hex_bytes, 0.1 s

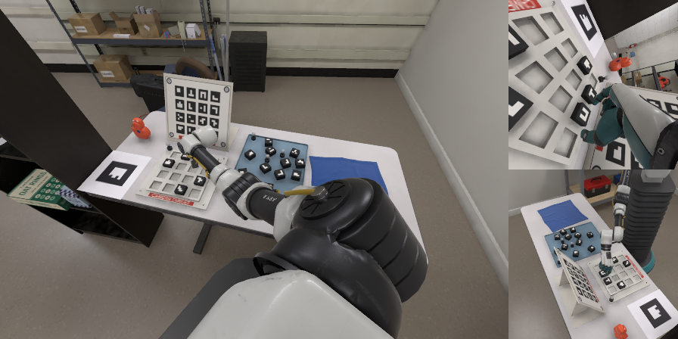R -257 673 626, 11 92 39, -97 0 26, 37, tips 15 11 124, 16 83 125, 7 44 69, -10 41 60, -22 40 55. Base. Head -50 51. Camera 732, 0 78 62, 100 -1 0

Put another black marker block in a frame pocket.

78570F80B8378698869D1800800800800800800800800800800805814800800800800800800800800
